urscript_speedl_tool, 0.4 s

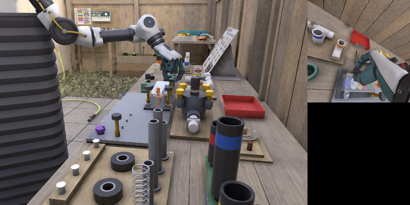R 74 229 957, 0 100 0, 90 0 -44, 27, tips 15 25 124, 23 66 125, 6 68 125, -10 40 66, -21 39 59. Base. Camera 326, 0 33 94, 100 0 0

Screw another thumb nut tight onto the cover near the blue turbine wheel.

speedl(in_tool([0.000, 0.000, 0.000, 0.01, 0.00, -0.14]), a=5)
rq_move(171)
set_thumb([0.000, -0.005, 0.000])
set_index([0.000, 0.008, 0.000])
set_middle([0.000, 0.005, 0.001])
set_ring([0.000, 0.000, 0.000])
set_little([0.000, 0.000, 0.000])
set_base([0.000, 0.000, 0.000])
